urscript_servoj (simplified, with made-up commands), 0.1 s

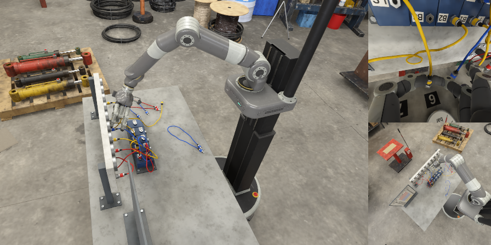R joints 13 59 -19 87 -84 -48 18, 747 -195 1007, 51 27 -82, 0 95 31, 7, tips 0 -17 158, 30 94 177, 0 14 162, -30 94 176. Torso joints 968. Base. Camera 836 868 1989, -32 -65 -69, -93 37 8
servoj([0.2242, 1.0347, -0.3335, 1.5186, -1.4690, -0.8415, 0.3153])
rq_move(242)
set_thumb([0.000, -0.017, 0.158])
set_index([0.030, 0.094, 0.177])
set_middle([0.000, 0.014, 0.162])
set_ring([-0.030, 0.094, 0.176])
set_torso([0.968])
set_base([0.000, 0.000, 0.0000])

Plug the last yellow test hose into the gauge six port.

servoj([0.2241, 1.0320, -0.3316, 1.5244, -1.4633, -0.8383, 0.3073])
rq_move(249)
set_thumb([0.000, -0.018, 0.157])
